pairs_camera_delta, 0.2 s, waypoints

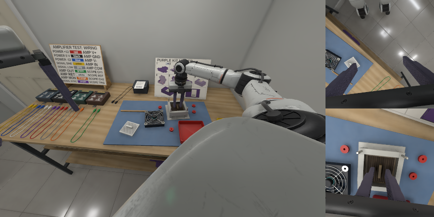R 99 -23 727, 0 74 68, 100 -3 3, 30. L -279 27 245, 0 73 68, -69 50 -53, 128. Base. Head -47 43. Camera 550, 0 -73 -68

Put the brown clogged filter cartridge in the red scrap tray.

R: position x=+0 y=+6 z=+6 rotation rx=+0.1 ry=-1.5 rz=-1.3 | L: position x=+0 y=+0 z=+0 | base forward=+0 left=+0 turn_left=+0.0
